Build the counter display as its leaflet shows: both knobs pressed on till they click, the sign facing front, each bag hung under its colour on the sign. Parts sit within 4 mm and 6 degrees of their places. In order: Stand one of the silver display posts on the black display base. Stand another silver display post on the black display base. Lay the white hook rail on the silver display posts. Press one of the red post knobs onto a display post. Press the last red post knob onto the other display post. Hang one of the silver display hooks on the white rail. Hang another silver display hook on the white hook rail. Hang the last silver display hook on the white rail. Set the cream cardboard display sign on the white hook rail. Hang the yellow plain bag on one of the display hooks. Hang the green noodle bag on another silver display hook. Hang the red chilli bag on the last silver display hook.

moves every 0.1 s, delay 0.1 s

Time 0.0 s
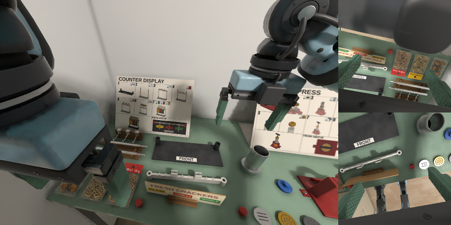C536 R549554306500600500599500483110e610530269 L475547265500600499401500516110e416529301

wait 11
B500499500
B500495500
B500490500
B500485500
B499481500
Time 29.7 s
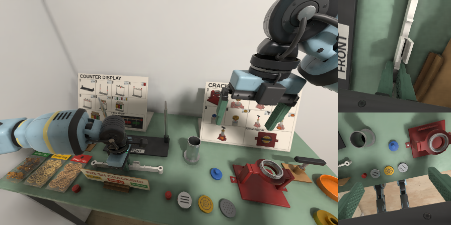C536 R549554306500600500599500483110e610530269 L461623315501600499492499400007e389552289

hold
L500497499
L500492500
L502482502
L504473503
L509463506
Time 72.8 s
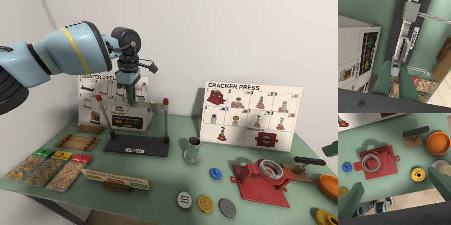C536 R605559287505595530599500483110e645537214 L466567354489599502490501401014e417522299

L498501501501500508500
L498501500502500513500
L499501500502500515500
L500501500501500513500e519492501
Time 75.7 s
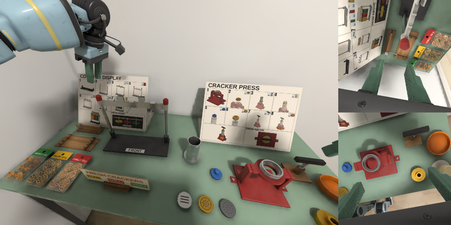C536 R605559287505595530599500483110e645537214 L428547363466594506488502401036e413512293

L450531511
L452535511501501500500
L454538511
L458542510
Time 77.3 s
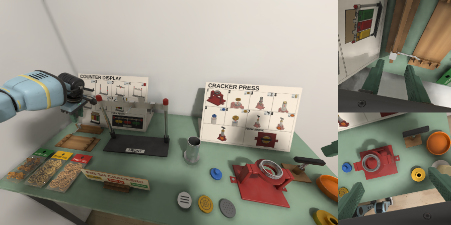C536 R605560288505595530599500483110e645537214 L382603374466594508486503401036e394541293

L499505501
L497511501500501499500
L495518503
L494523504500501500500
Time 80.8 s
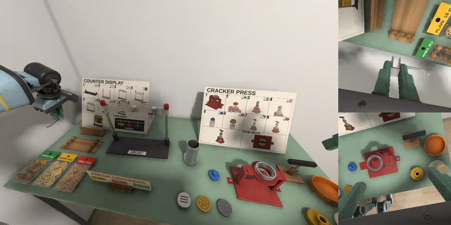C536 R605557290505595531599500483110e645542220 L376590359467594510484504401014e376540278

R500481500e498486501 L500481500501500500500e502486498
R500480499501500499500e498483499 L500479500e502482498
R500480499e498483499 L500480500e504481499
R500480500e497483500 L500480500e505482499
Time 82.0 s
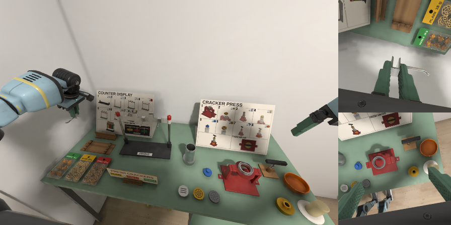C536 R608566309505596529599500483110e644552237 L379600377467594508484503401014e386549295

hold
L500498499500500500500
L503498500
L511497499499500499500
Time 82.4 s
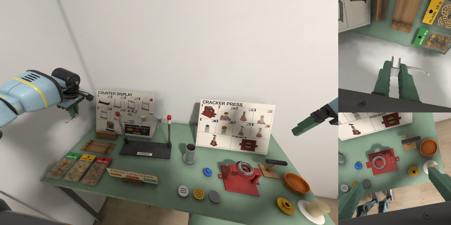C536 R608565308505595530599500483110e644552238 L379599376467594509484504401014e386550295

L522494497499499498500
L535490494500499496500
L545486491499499495500
L549484489499499495500
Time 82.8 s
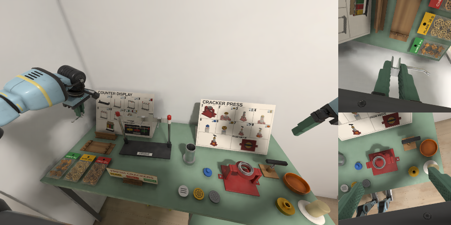C536 R608565308505595530599500483110e644552237 L391596374471595508485503401014e387549295

L552483488499499495500
R500500500 L552483488498499495500
L553484489498499495500
L554487491499499495500
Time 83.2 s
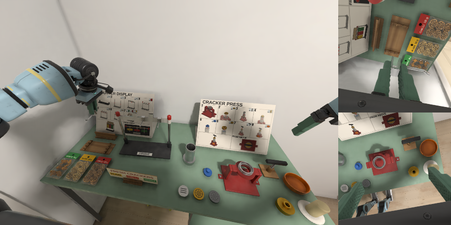C536 R608565308505595530599500483110e644552237 L413589369478597505487502401014e389547297

L553490495499499495500
L552497501498499495500
L549505509498499494500
L540514518498499494500
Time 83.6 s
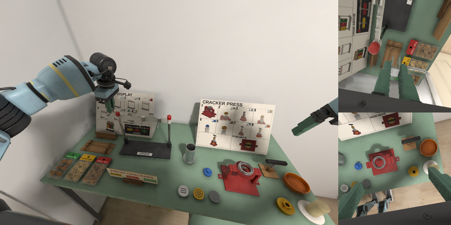C536 R608565308506595530599500483110e644552237 L437586368485599503488501401014e398546304

L529518522499499495500
L517517519500499497500
L507511513500500498500
L501505506
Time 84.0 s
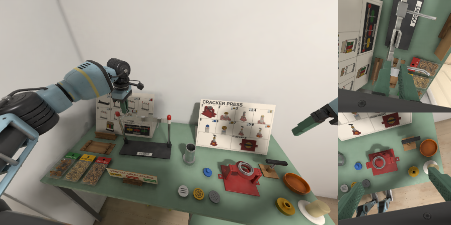C536 R608565308505595530599500483110e644552237 L448593376491600500490500401014e412549310

hold
hold
L500503501501500501500
L501507502501500502500
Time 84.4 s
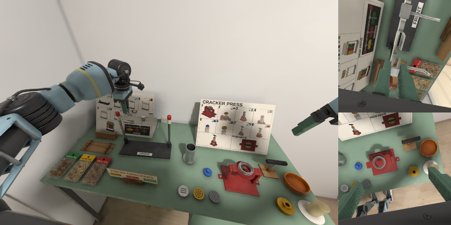C536 R608565308505595530599500483110e644552237 L448594377492600501490500401014e413549311

L501509502
L500509501
L500509500501500500500
L499509500
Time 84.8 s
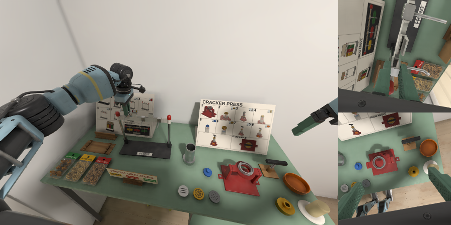C536 R608565308505595530599500483110e644552237 L448598378490600502490501401014e414551311

L499509500
L500509500
L500506500
L499503500
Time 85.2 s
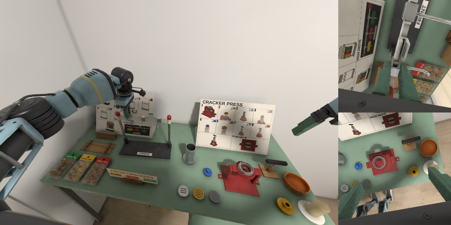C536 R608565308505595530599500483110e644552237 L448602378490600502489501401014e413553311

L498501500500500501500
L497500500500500504500
L498500501501500509500
L499501501501500513500
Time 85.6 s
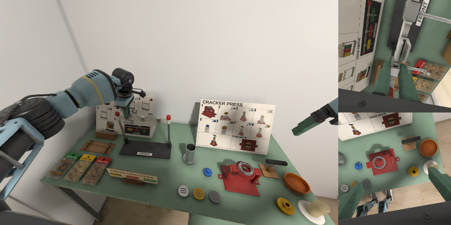C536 R608565308505595530599500483110e644552237 L447603378484599503489501401014e415553311

L500502500501500514500
L500502500502500513500
L500502500501500509500
L501501500500500504500
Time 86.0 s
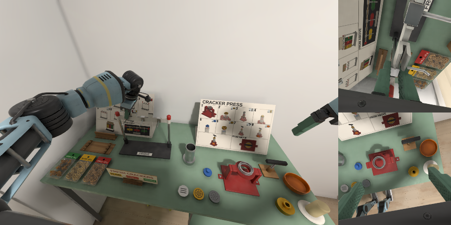C536 R608565308505595530599500483110e644552237 L447604378467594505489501401014e419552312

L501501500
hold
hold
L500501500500500500522
hold
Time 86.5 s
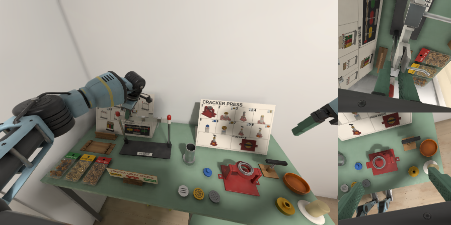C536 R608565308505595530599500483110e644552237 L447604378465594505489501401014e421552313

hold
hold
hold
hold
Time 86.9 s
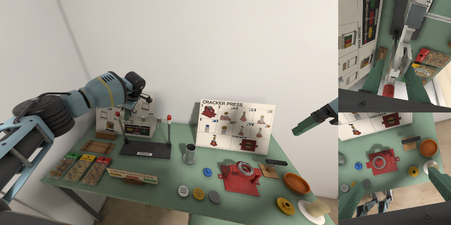C536 R608565308505595530599500483110e644552237 L447604378465594504489501401036e421552313

L500494500
L500487499
L503477496
L506470490500500500490e496482498
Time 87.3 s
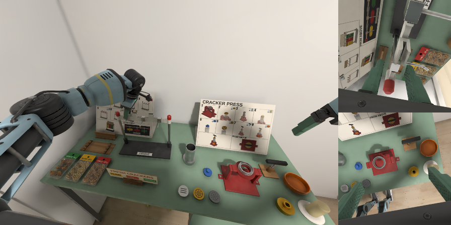C536 R608565308505595530599500483110e644552237 L447600377465594505489501401036e421551313

L513470478500500499500e489475496
L520477466500501498500e485472493
L526492456499501496500e483477492
L530503451499501493500e483488492
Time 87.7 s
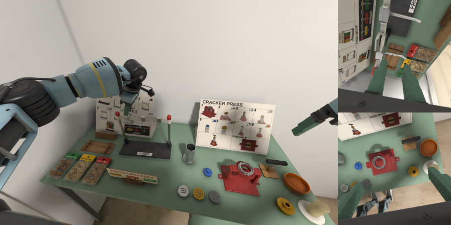C536 R608565308505595530599500483110e644552237 L454589366467594505488502401026e416541311

L530516449498501492500e484504495
L529520450498500492500e488509497
L529527451498500492500
L529528453498501492500
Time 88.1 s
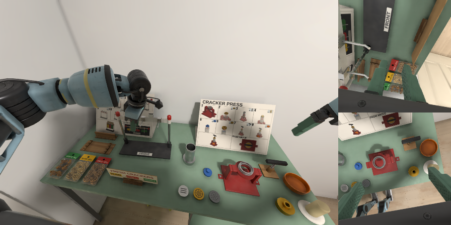C536 R608565308505595530599500483110e644552237 L467596343478597504487501401026e410540308

L527533455498501492500
L526538458498501491500
L523542464498501491500
L519543472499501491500
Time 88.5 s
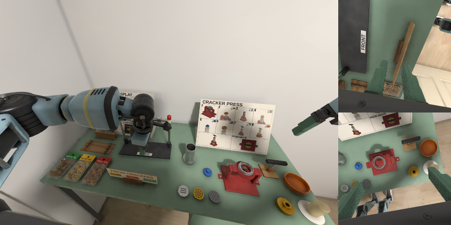C536 R608565308505595530599500483110e644552237 L479611324490599502486500401026e408548309

L512535481499501493500
L506524490499501495500
L503512496
hold
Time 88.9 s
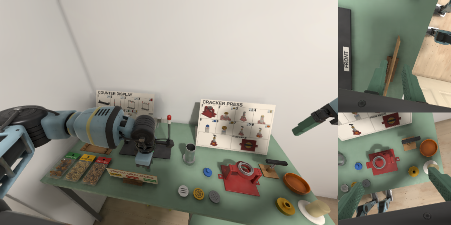C536 R608565308505595530599500483110e644552237 L483624317499600500484500401026e408557308

L501500500500500499500
hold
hold
L493503500
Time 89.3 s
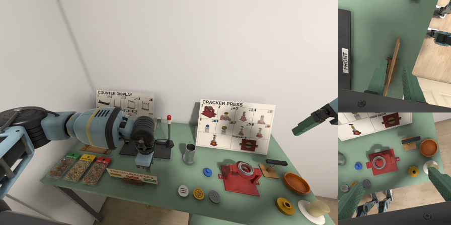C536 R608565308505595530599500483110e644552237 L483625317500600500484500401026e407558308

L484507501
L473512503
L465516505499501500500
L463519505
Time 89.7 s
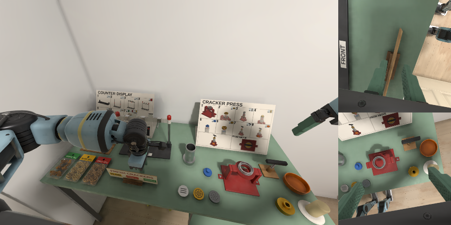C536 R608565308505595530599500483110e644552237 L475629318500600500484500401026e401559305

L465521504
L473523503
L482524502
L490522501
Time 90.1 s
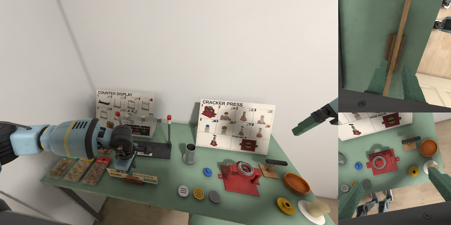C536 R608565308505595530599500483110e644552237 L461638319500600499483499401026e391562297

L496519501
L499513500
L500507500500500501474
L500503500
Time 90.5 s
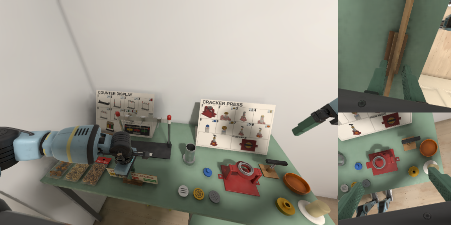C536 R608565308505595530599500483110e644552237 L460645319500600499483499401026e390566296

hold
hold
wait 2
L500497500
L500493500
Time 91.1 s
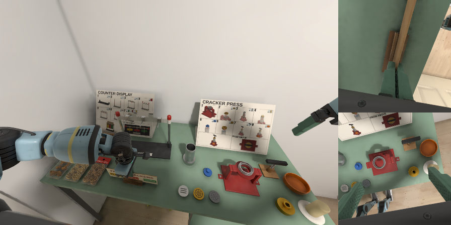C536 R608565308505595530599500483110e644552237 L460646320499600499484499401002e390566296

L500485500
L500477502
L501467507
L503460513499499500500
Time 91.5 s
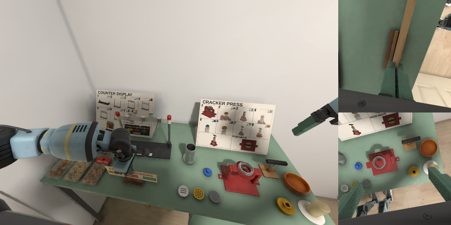C536 R608565308505595530599500483110e644552237 L460640320499600499484499401002e389563296

L504455519e504478506
L504452524499499500500e507477507
L505451526499499500500e509478508
L505451526499499500500
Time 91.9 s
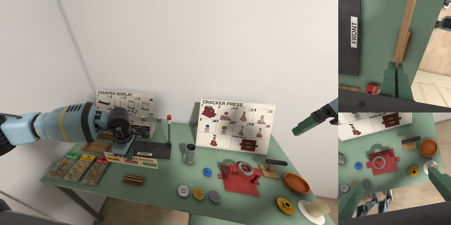C536 R608565308505595530599500483110e644552237 L461620328499600498485498401002e391555298

L505452527499499500500
L505452529
L506454531499499500500
L506456533499499500500
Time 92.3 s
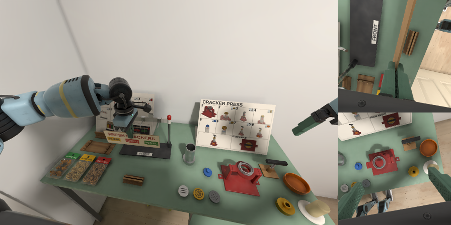C536 R608565308505595530599500483110e644552237 L463599340500600497486497401002e397546302

L507460537499499500500
L507466540
L507476541500499501500
L507484541499499501500
